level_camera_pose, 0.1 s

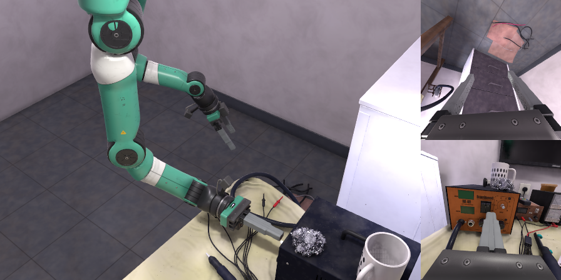R 153 868 710, 82 0 -58, -58 0 -82, 0. L 65 987 1222, 48 88 -1, 2 0 100, 80. Base. Camera 1668, 0 63 78, 100 1 0
R538717427582500442442500418000 L516747555548588499502500600080 B500500500

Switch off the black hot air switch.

R531715433582500442442500418040
